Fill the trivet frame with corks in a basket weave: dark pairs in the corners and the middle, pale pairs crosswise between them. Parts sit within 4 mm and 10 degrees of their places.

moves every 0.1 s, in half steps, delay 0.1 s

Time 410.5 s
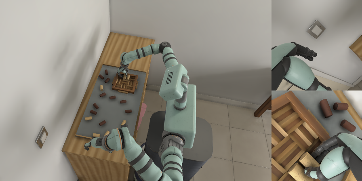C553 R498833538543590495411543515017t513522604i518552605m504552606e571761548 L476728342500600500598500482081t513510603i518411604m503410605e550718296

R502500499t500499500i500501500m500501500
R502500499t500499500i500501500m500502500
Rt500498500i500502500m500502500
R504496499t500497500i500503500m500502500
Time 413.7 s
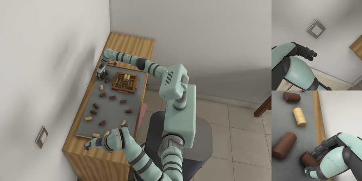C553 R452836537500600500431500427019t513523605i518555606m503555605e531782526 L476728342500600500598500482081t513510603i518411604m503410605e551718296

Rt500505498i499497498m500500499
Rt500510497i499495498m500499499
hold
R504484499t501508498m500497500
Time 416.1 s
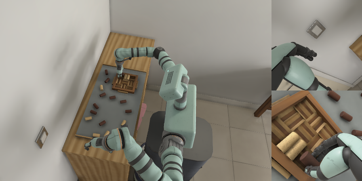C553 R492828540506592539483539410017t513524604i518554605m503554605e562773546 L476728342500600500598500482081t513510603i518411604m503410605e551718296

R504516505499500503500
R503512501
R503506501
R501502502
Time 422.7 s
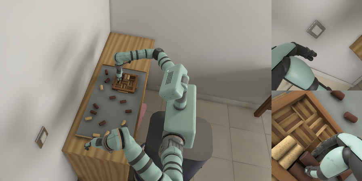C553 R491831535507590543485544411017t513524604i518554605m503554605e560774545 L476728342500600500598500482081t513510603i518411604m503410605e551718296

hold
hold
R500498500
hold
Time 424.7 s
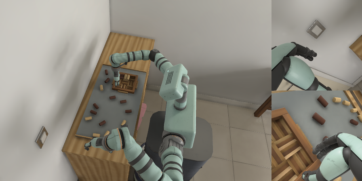C553 R485823512499597524506524403039t512513605i518565605m503565606e553775542 L476728342500600500598500482081t513510603i518411604m503410605e551718296

R467520385465470497500
R476522413474478498500
R487518447485486499500
R496508476492492501500
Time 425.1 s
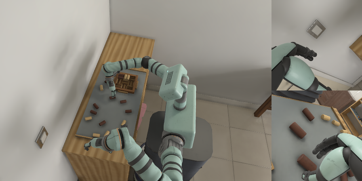C553 R479828490500600502526502404039t512513605i518565605m504565606e540784532 L476728342500600500598500482081t513510603i518411604m503410605e551718296

R500500494498498501500
hold
hold
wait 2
R503498501
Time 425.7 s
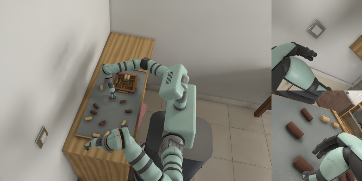C553 R478829488500600500528500404039t512513605i518565605m504565606e538786530 L476728342500600500598500482081t513510603i518411604m503410605e551718296

R503498503
hold
hold
hold
R502512499t500505500i500495500m500494500
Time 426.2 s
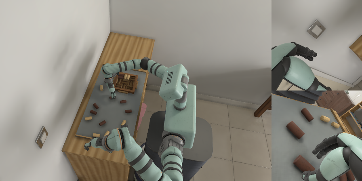C553 R478829488500600500528500404039t512513605i518565605m504565606e538786530 L476728342500600500598500482081t513510603i518411604m503410605e551718296

R504528499500498500500
R504528499t500505500i500495500m500494500
R503518501t500505500i500495500m500494500
R503508501t500504500i500496500m500494500
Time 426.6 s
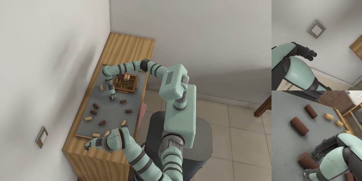C553 R478835488500600500529500404029t513518605i518560605m504559606e538788529 L476728342500600500598500482081t513510603i518411604m503410605e551718296

Rt500504500i500495500m500494500
Rt500505500i500496500m500494500
Rt500505500i500496500m500494500
Rt500500499i500495500m500499499
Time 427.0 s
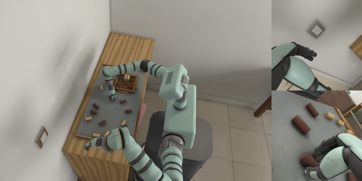C553 R478835488500600500529500404019t513522605i518555605m504553606e538789529 L476728342500600500598500482081t513510603i518411604m503410605e551718296

R502494499t500503499i500499500m500497499
R502484499t500508498i500498499m500496498
R503470501t501512497i499497498
R507454508503502501500t501511498
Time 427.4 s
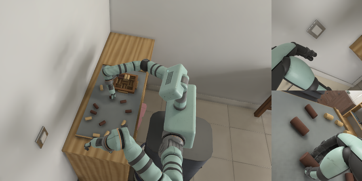C553 R478833488500600500529500404018t513522605i518554605m504552606e538788529 L476728342500600500598500482081t513510603i518411604m503410605e551718296

R516446518504506501500i500496499m500496498
R539456542509512501500t500509498m500495498
R558472568516520503500i500495499
R571486584522524503500
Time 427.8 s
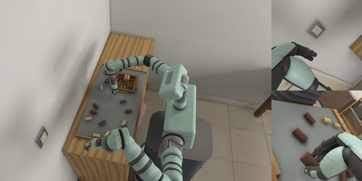C553 R484824495499600506522506403017t513523605i518554605m504552606e543782535 L476728342500600500598500482081t513510603i518411604m503410605e551718296

R579494594524528503500
R582498597525530500500
R581502596525530498500
R578508592524528496500
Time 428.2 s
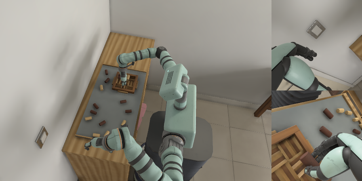C553 R501823517500597525500525403017t513523605i518554605m503552606e565772546 L476728342500600500598500482081t513510603i518411604m503410605e551718296

R572512586522526497500
R552514563518518496500
R534512540511512496500
R516504518506506498500
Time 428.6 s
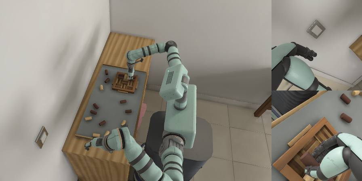C553 R514826534507592538484539409017t513523605i518554605m503552606e581759549 L476728342500600500598500482081t513510603i518411604m503410605e551718296

R506498504
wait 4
R501498497
hold
hold
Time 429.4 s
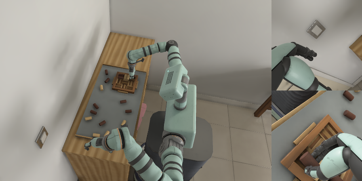C553 R515827536508591540483541410017t513523605i518554605m503552606e582758549 L476728342500600500598500482081t513510603i518411604m503410605e550718296

hold
R503506501495490497500
R503514503492484496500
R503518503495488497500
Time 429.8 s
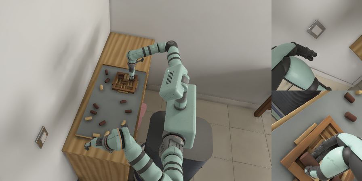C553 R515828536507592538488538408017t513523605i518554605m503552606e581759549 L476728342500600500598500482081t513510603i518411604m503410605e551718296

R505516503497494499500
R505512503t499509498
R504508501
hold
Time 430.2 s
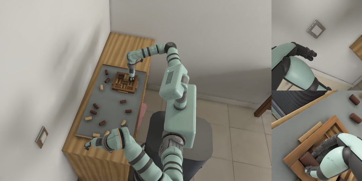C553 R515832537506593536492537407017t513523605i518554605m503552606e581762549 L476728342500600500598500482081t513510603i518411604m503410605e551718296

hold
hold
R502498499t500505499i500498499m500498499
Rt501500500i500501500m500499500
R501498497t500499500m500501500
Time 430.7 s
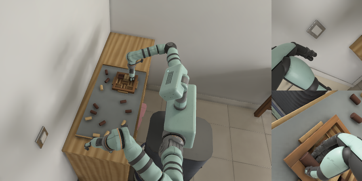C553 R515833537506593536492537407018t512522605i518554605m503552606e581763549 L476728342500600500598500482081t513510603i518411604m503410605e551718296

Rt500499500i500502500m500502500
R502496499t499498500i500502500m500503500
R502494499t500497500i500503500m500504500
R502486499t500493500i500508501m500510500
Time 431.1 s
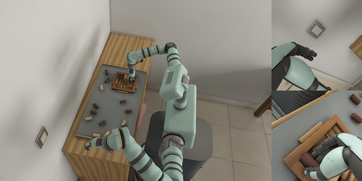C553 R515832537506593536492537407022t512520605i518556605m503555606e581763549 L476728342500600500598500482081t513510603i518411604m503410605e550718296

R500476500i500508500m500510499
R495464497500496500500
R484458497498488501500i500503500m500503500
R456464495496470499500
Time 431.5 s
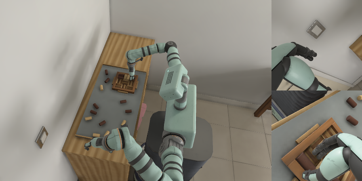C553 R514827537505593537495537407037t512514605i518564605m503565605e581760549 L476728342500600500598500482081t513510603i518411604m503410605e551718296

R430478491494454500500
R410490487492442501500
R399496486492436501500
R396498485492434501500
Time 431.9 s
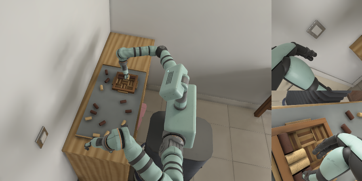C553 R497823534493595530530531410038t512514605i518565606m503565606e565770547 L476728342500600500598500482081t513510603i518411604m503410605e550718296

R396500485492434501500
R399508486493434498500
R408518488495440497500
R432522491497456499500
